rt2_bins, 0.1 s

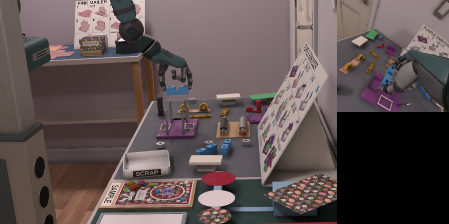R 254 -460 135, 19 0 -98, 11 -99 2, 43, tips 15 7 124, 15 86 125, 6 45 63. Base. Camera -1421 -874 591, 92 25 -30, 23 -97 -8

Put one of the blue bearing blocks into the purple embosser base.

0 128 128 125 126 127 128 181 128 128 128 128 128 128 128 128 128 128 128 128
